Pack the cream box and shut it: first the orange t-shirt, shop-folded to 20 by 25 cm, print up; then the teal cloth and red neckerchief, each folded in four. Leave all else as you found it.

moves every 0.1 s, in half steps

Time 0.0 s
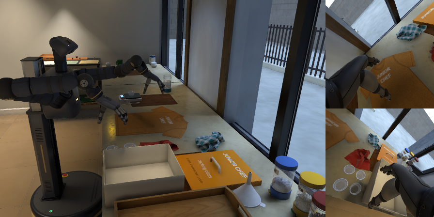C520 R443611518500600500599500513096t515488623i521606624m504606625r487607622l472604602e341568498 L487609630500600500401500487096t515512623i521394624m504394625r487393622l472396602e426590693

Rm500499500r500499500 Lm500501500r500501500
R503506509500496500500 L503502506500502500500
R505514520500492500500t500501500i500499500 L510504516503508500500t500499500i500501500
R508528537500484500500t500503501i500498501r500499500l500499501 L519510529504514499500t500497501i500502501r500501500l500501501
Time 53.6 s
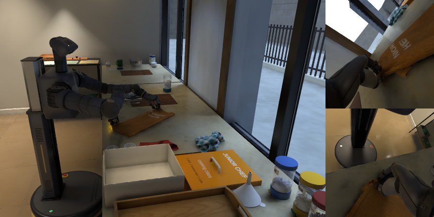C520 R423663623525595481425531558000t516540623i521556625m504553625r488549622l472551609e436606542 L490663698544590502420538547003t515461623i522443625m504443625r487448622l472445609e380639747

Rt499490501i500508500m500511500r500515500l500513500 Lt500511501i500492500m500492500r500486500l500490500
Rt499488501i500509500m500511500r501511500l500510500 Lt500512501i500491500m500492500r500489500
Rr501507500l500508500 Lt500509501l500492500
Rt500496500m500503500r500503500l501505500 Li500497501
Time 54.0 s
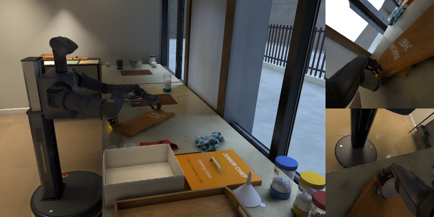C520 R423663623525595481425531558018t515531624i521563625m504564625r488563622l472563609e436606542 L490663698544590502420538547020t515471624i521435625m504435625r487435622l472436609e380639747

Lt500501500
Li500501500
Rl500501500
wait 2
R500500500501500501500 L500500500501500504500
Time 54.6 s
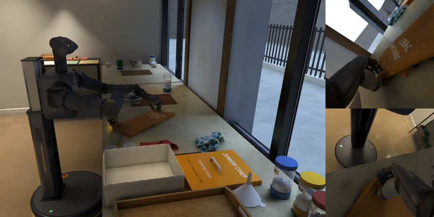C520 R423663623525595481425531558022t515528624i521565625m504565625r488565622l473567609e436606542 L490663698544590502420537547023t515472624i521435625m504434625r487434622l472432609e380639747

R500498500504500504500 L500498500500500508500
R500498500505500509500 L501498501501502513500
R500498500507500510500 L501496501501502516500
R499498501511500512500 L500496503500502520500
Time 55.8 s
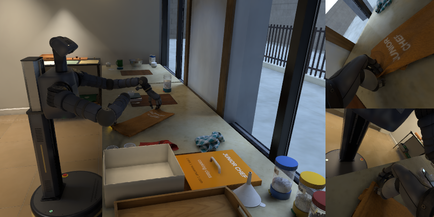C520 R420663626498600502421497561021t515529624i521565625m504565625r487565622l472567609e432613535 L485663702501600505414499551023t515472624i521435625m504434625r487434622l472432609e393629744

R487498510505500509500 L481500515501500516500
R484494510503500506500 L478500518
R484492512 L477498519500500506500
R484490512 L477496519500500506500
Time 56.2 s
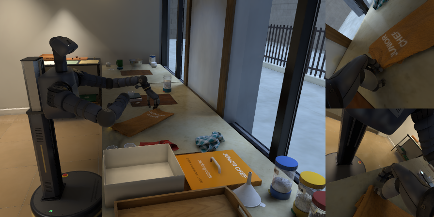C520 R417662628494600504421493561021t515529624i521565625m504565625r487565622l472567609e432615536 L481663706495600505414493551023t515472624i521435625m504434625r487434622l472432609e391628745

R487488510 L478496518498500504500
R491486505 L483494514
R497486503499500499500 L486492511499500501500
R499482501 L490486507
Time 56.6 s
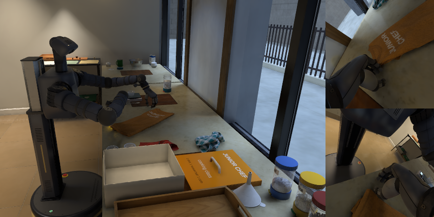C520 R415659629495600504421494561021t515529624i521565625m504565625r487565622l472567609e433614537 L477661709493600504414492551023t515472624i521435625m504434625r487434622l472432609e388627748

R499478501500500497500 L491482508499500499500
R497474500500500497500 L491474508
R497472500499500499500 L491470505499500499500
R499472501 L494468503499500499500
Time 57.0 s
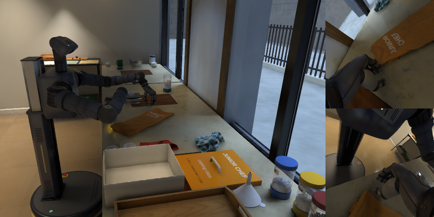C520 R414653630496600503421495561021t515529624i521565625m504565625r487565622l472567609e434611538 L475655710495600503414494551023t515472624i521435625m504434625r487434622l472432609e387625750

R500474500499500499500 L497472503499500499500
R500478500 L497478503
R500484500499500499500 L499482501
R500490500
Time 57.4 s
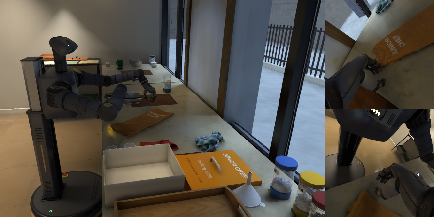C520 R415649630497600502421497561021t515529624i521565625m504565625r487565622l472567609e434609538 L475651711495600503414494551023t515472624i521435625m504434625r487434622l472432609e386624750

L501496499
R500500500
hold
R501500499t500499500i500501500m500501500r500501500l500501500 L497500500t500501500i500499500m500499500r500499500l500499500
R511498495500506500500 L494498494499496499500
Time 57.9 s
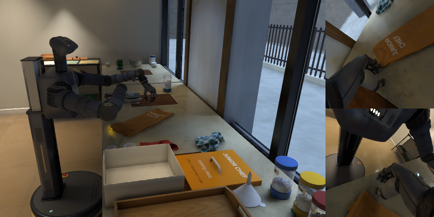C520 R415648630497600502421497561021t515529624i521565625m504565625r487565622l472567609e434608538 L475651710495600503414494551023t515473624i521434625m504434625r487434622l472431609e387623750

R524496491500510500500t500497500i500503500m500503500r500503500l500503500 L490496487499490499500t500503500i500497500m500497500r500497500l500497500
R539492485500516500500t500497500i500503500l500503500e489486477 L484492477500486497500i500497500e491494508
R550490480499522499500t500496500i500504500m500504500r500504500l500504500 L480490470500482497500t500504500i500495500m500496500r500495500l500495500
R560492479499526499500t500496500i500504500m500503500r500504500l500504500 L478490466500480497500
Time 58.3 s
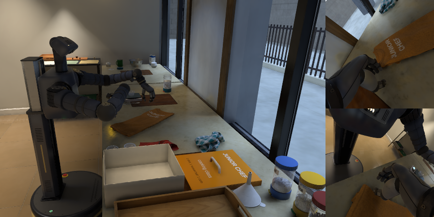C520 R422647627498600502429497570028t515526624i521568625m504568625r487569622l472571609e432606534 L472650706497600502410496543030t515475624i521431625m504431625r487431622l472428609e385623752

R564492480497528500500t500496500i500504500m500504500r500504500l500504500 L477492461499476499500t500504500i500496500m500496500r500495500l501496500
R567494486497530500500t500495500i500504500m500504500r500505500l500505500 L478494457499476499500t500504500i500496500m500496500l501497500
R567496489499530499500i500503500 L477496456500476497500t500504500m500496500r500496500l500497500
R565498493499530499500t500495500i500505500m500505500r500505500l500505500 L478498454500476497500t500505500i500496500m500496500r500496500l500496500
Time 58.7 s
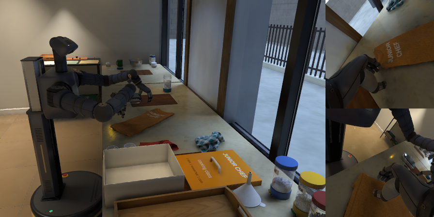C520 R435646624498600501443498582036t515521624i521572625m504573625r487573622l472575609e430605530 L468648698498600501404498528038t515479624i521426625m504426625r487426622l473424609e385624751

R564498494499530499500l500503500e497490494 L481498454499476499500i500497500m500496500l500496500
R564498500499530499500t500494500i500506500m500506500r500505500l500505500e501488501 L483498453499476499500t500505500i500495500m500495500r500496499l500495500
R564500503499530499500t500496500i500503500m500503500r500503500l500503500e503488503 L483498453500476497500
R563500509500528497500t501496500i500504500m500504500r500504500l500504500e507494510 L483500450500476497500t500504500i500496500m500497500r500496500l500497500
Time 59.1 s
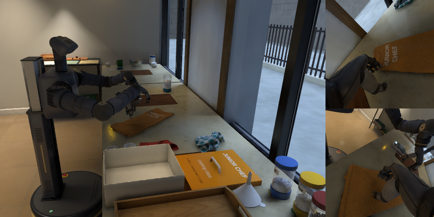C520 R450646623499600500466499594049t514515624i521579626m504579625r487579622l472581609e430603530 L463648687500600500400500508049t515485624i521421625m503421625r487421621l472418609e389626748

R566502514500526497500t501497500l500503500e512500522 L484502446499474499500l500498500
R572504523500526500500e518502533 L487504437500474500500
R574510531500526500500t500498500i500502500m500502500r500502500e519498537 L487508432500476500500t500502500i500499500m501498500r500498500l500498500
R573516536501526499500 L488510429501476499500i500499500l500499500
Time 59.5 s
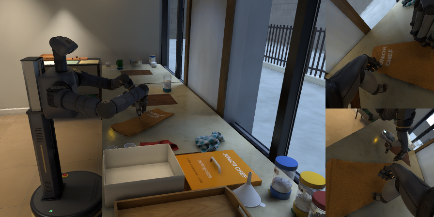C520 R465647628499600500485499599054t515512624i521581626m504581625r487582622l472584609e434603536 L460649674501600500401501489054t515487624i521419625m504419625r487418622l472416609e399629738

R573518539501526499500t500498500r500502500l500501500 L489512430501474499500i500498500l500499500
R566520537501524499500t500499500i500501500 L490514438500474500500m500499500e545510435
R554524534501524499500t500498500i500501500m500501500l501502500 L491516445500474500500t500501500m500499500r500499500l500499500e539498446
R539528526501526499500t500499500 L494518459500476500500e532488458
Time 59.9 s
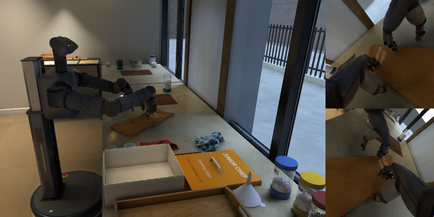C520 R480651636499600502503499600056t515511624i521582626m504582625r487583622l472585609e437605546 L458652661502600500405502470056t515489624i521417625m504417625r487417622l472415609e408631725

R525532518501524499500i500501500 L496524473500478500500e523486472
R511538509500514497500 L499534487500486500500e512486492
R503544503 L500542497e501490504
R499542501500502500500 L499542501e494500508
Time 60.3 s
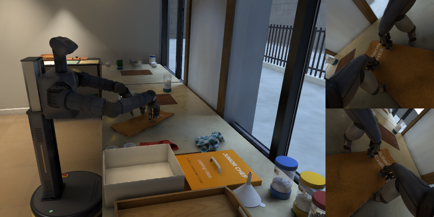C520 R483658638500600502514498599058t515510624i521583626m504583625r487583622l473586609e438608548 L458658657502600501408502460057t514489624i521417625m504417625r487416622l472414609e411629722

R500534500 L499534501500500500500
R499518499 L500520500
L500506500
R500500500
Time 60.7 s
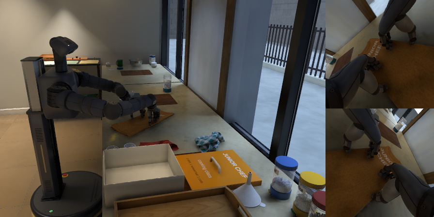C520 R483664638500600502515498599058t515510624i521583626m504583625r487583622l473586609e438610548 L458663657502600501408502460057t514489624i521417625m504417625r487416622l472414609e410630723

hold
hold
R500502500 L500502500
L500506500
R499504501 L500508500
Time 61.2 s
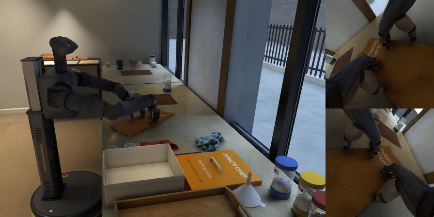C520 R483664638500600502515498599058t515510624i521583626m504583625r487583622l473586609e438610548 L458664657502600501408502460057t514489624i521417625m504417625r487416622l472414609e410630723

L500508500
R499502499 L500508500
R499502499 L500508500
R500504500 Lt501501501
